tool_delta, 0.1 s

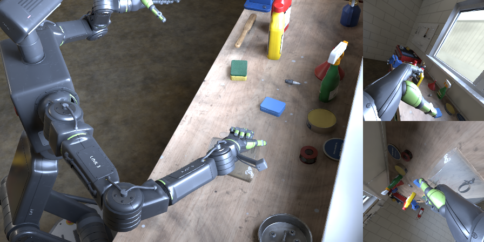R 145 979 962, 38 -26 89, 12 97 23, 0, tips 65 96 80, 23 49 62, 5 46 58, -12 47 60, -29 46 71. L -88 821 1354, 86 37 -36, -45 20 -87, 96, tips 15 12 123, 21 -106 124, 4 -106 125, -13 -107 122, -28 -104 102. Camera 1202, -4 71 70, 100 6 0

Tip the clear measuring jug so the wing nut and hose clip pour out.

R502502501499503512500i500500498m500501499r500500500l500500500 L500500500500500500500
